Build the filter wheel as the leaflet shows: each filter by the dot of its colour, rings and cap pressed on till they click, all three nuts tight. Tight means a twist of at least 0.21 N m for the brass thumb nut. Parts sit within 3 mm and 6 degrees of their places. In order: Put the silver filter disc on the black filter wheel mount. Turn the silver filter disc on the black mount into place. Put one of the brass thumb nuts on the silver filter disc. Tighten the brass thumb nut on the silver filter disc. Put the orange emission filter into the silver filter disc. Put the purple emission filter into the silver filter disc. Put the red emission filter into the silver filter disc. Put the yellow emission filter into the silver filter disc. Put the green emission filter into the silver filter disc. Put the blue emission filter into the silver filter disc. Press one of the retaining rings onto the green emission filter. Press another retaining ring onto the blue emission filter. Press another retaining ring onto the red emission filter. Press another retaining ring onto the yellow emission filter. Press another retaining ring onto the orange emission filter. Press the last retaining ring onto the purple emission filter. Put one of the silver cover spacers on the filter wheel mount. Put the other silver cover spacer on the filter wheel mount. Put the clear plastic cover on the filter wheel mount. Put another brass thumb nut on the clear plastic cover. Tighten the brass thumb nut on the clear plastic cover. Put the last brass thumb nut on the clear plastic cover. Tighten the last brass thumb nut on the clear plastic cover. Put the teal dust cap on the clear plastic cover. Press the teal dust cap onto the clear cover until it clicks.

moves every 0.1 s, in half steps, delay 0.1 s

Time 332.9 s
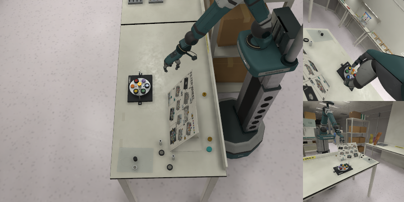C558 R512836507500600500404500473029t515517624i515577626m507544574e598720535

B500500562
B500500567
B500500572
R502498499 B500500576
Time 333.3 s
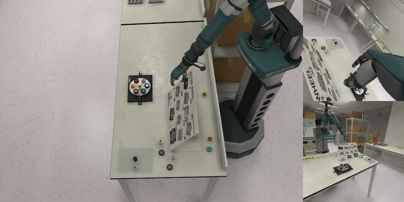C558 R521836483500600500410500457029t515517624i515577626m507544574e601720526

B500500578
B500500581
B500500584
B500500586
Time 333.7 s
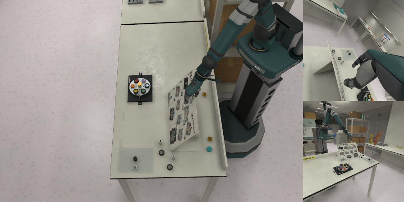C558 R542835452500600500424500435029t515517624i515577626m507544574e610719512

B500500587
B500500587
B500500588
B500500588
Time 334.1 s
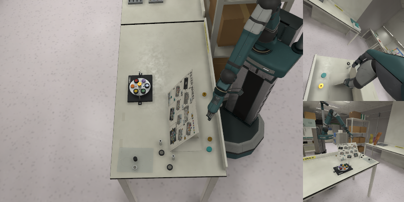C558 R570835428500600500443500418029t515517624i515577626m507544574e620720503

B500500587
R502500499 B500500584
B500500583
R500500500 B500500581
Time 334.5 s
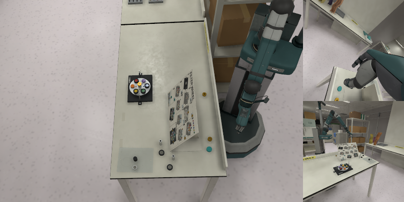C558 R599835413500600500462500407029t515517624i515577626m507544574e629720498

B500500578
B500500574
B500500570
B500500565
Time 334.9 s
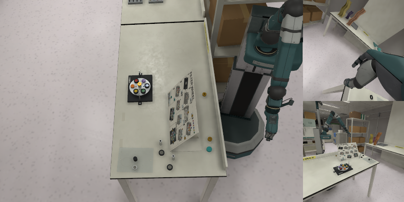C558 R631835405500600500485500401029t515517624i515577626m507544574e641720495

B500500560
R498500501 B500500555
B500500550
B500500544
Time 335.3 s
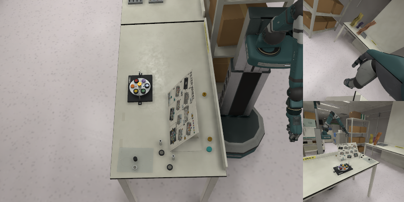C558 R657835403500600500503500400029t515517624i515577626m507544574e651720494

B500500538
R499500498 B500500531
B500500524
B500500517
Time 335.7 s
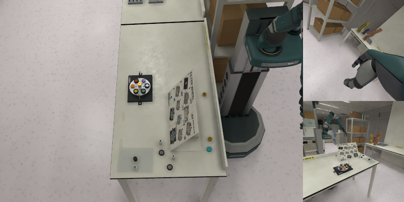C558 R673835405500600500514500401029t515517624i515577626m507544574e657720494

R498500501 B500500511
hold
B501500496
B504500488
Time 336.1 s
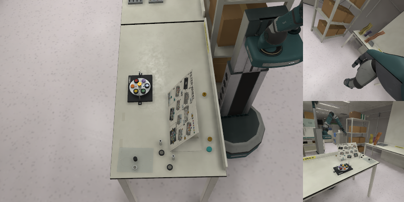C558 R678835406500600500518500402029t515517624i515577626m507544574e659720494

R499500498 B508500479
B511500471
R498502496 B514500463
B517500456
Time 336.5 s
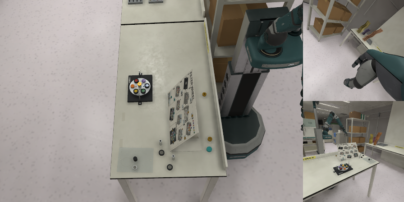C558 R671835402500600500512500401029t515517624i515577626m507544574e656720491

B520499450
R499500498 B522499443
R497500499 B524499438
R497500499500502500500 B526499433
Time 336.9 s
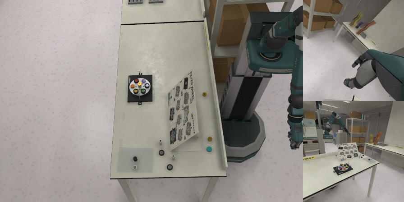C558 R650835392500600500498500400029t515517624i515577626m507544574e648720483

B529498427
R497500499 B530498422
R497500499500500500500 B532498419
B533498417
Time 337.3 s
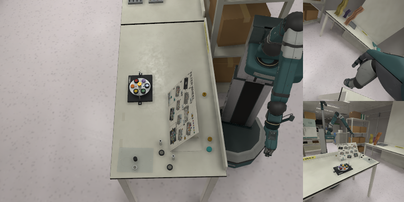C558 R613836383500600500474500403029t515517624i515577626m507544574e631720471

B534497414
B533497412
B534497413
B534497414
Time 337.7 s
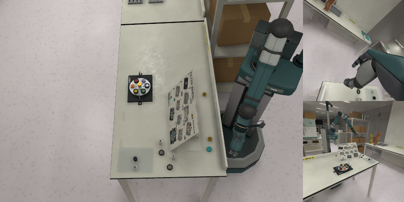C558 R578835383500600500454500411029t515517624i515577626m507544574e616720465

B534497415
B533497417
B532497420
B530497423
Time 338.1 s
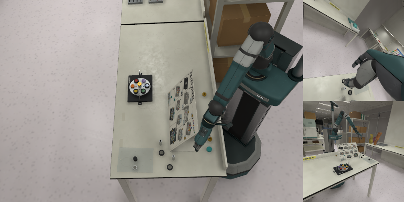C558 R534835394500600500431500428029t515517624i515577626m507544574e592720462

B528498428
B527498434
B525498437
R500500500 B523498442
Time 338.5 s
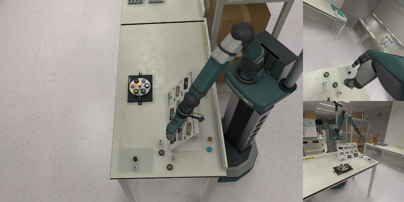C558 R508835408500600500419500442029t515517624i515577626m507544574e579720464

B520498449
B518499457
B515499464
B512499470
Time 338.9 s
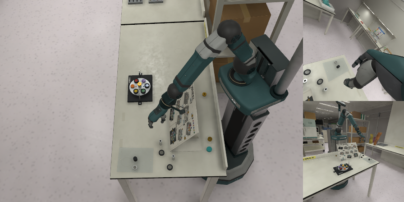C558 R488836423500600500411500455029t515517624i515577626m507544574e567720467

B508499477
R502498499 B505499485
R504498498
hold
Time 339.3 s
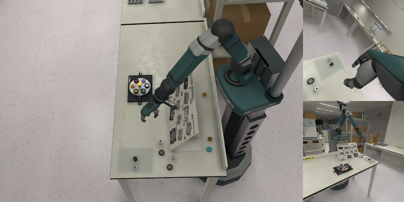C558 R480836430500600500408500461029t515517624i515577626m507544574e562720469

hold
hold
hold
hold
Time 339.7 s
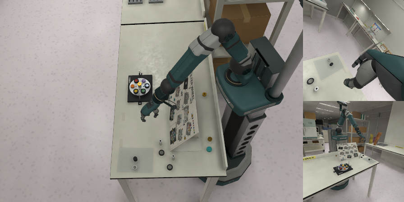C558 R480835430500600500408500462029t515517624i515577626m507544574e562720469

hold
R509542491497504499500 B500500500
R516584482492506498500
R519606476489508497500
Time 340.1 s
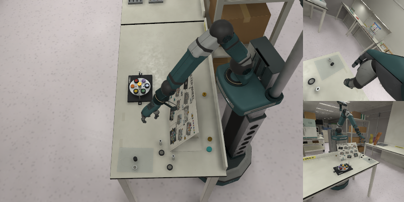C558 R481841429500600498407500463029t515517624i515577626m507544574e560721468

R518604474489508497500
R522602477489508497500
R522602477490506499500
R522604477490506499500
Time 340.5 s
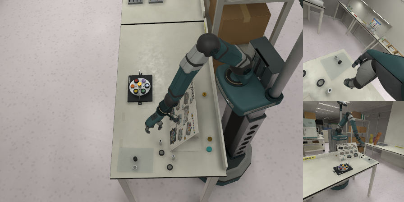C558 R486866423502599490405499469029t515517624i515577626m507544574e545734458

R519604476489508497500
R519602476489508497500
R522602477489506497500
R522602477489506497500
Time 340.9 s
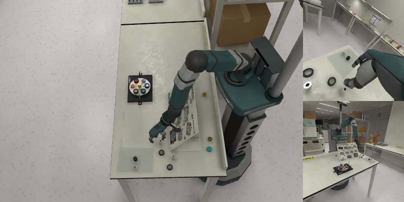C558 R489885419504598483404499473029t515517624i515577626m507544574e536747451

R519596481491506496500
R511560487495504498500
hold
R502500499
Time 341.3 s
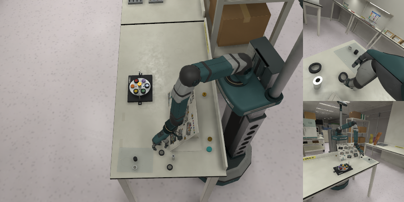C558 R492901415505597478403500477029t515517624i515577626m507544574e530763444

hold
R500500500
hold
hold
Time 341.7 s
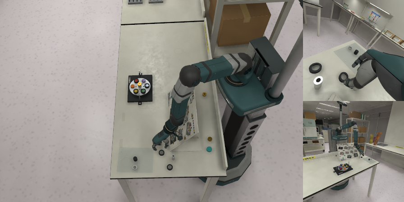C558 R492901415505597478403500477029t515517624i515577626m507544574e530763444

hold
hold
hold
R499500498
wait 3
R502512495500500500500
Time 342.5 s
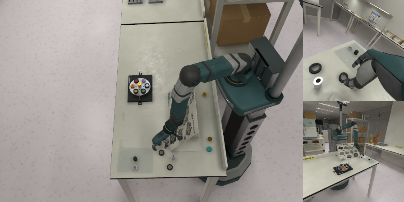C558 R492901415505597478403500477029t515517624i515577626m507544574e530763444

R504526491500498500500
R506534490
R502534492500498500500
R503534496
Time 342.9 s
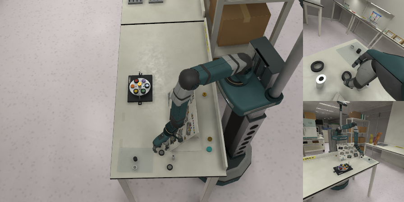C558 R493906413506597478403500476029t515517624i515577626m507544574e529768443

R502530499
R500524500
R500518500
R500510500
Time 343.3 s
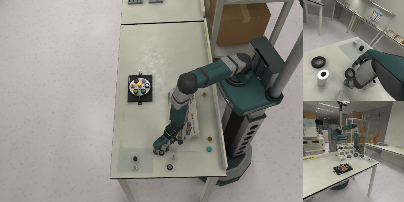C558 R493912412506597478403500475029t515517624i515577626m507544574e528774441

hold
hold
Rt500505500i500495500
hold
Ri500494500
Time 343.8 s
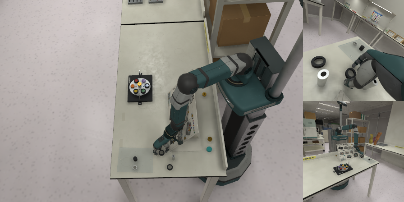C558 R493912412506597478403500475029t515517624i515577626m507544574e527774441

Rt500505500i500494500
Rt500505500i500494500
Ri500494500
Rt500501500i500493500
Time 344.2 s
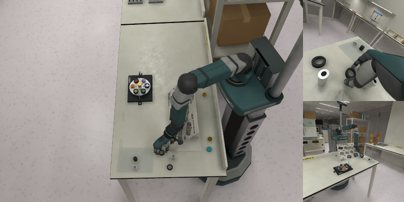C558 R493912412506597478403500475024t515518625i515570626m507544574e528774441

Ri500494500
Ri500493500
Rt500501500
Rt501507499i501494498
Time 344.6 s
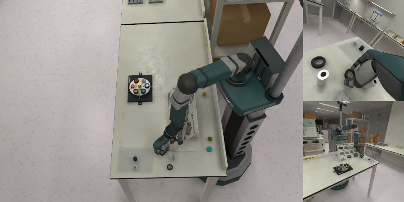C558 R493912412505597478403500475022t515517625i515564627m507544574e527774441

Rt501511498i502491497m500500497
Ri501491497
Rt500511499m500500497
Rm500500497
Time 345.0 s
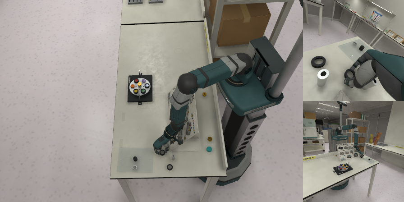C558 R493912412506597478403500475020t515518624i516563626m507544571e527774441

Rm500500497
hold
Rt500508499i501493498m500500498
Rt500503500i500498500m500500501
Rt500499500i500501500
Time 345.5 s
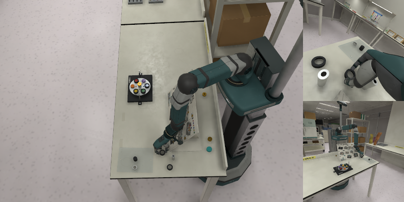C558 R493912412506597478403500475020t515519625i515564626m507544568e528774441

Rt500496500i500503500
Rt500494500i500505500
Rt500490499i500515499m500500502
Rt500490500i500516499m500499503
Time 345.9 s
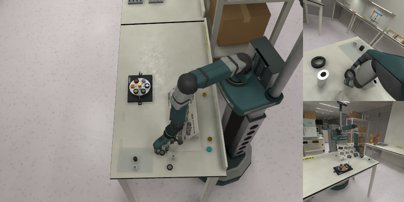C558 R493912412506597478403500475023t515517624i515567626m507544570e527774441

Rt500490500i500515499
Ri501509499m499500503
Ri500499500
Ri500495501
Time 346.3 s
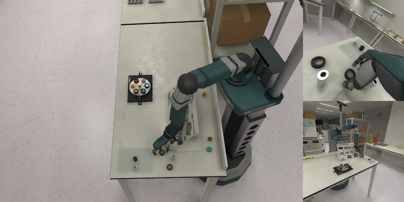C558 R493912412506597478403500475038t516510624i516583625m506543573e527774441

hold
hold
Rt500503500i500498500
hold
Rt500505500
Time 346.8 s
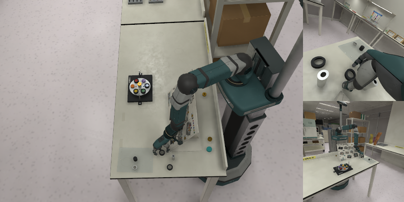C558 R493912412506597478403500475037t516509624i515579626m506544574e527774441

Rt499505500
Rt499505500
Rt499505500
Rt499505500
Rt499505500
Rt499505500
Rt499504500i500496500
Rt500508499i501492499m500500497
Rt500509499i501491499
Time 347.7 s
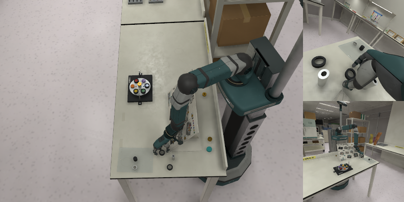C558 R493912412506597478403500475034t516511625i515577626m506544574e527774441

Rt500510499m501500497
Rt499502500i499505500m500500502
Ri499507501
Rt498499501m500500503
